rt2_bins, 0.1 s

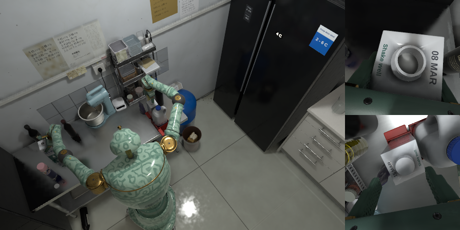R 560 -355 264, 0 0 -100, -100 5 0, 70. L 651 520 157, 7 68 -73, 100 -9 0, 69. Base. Camera -548 31 1771, 49 -25 -84, -50 -86 -3

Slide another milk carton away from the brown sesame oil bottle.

0 128 128 128 128 128 128 94 128 128 128 128 128 128 107 128 128 128
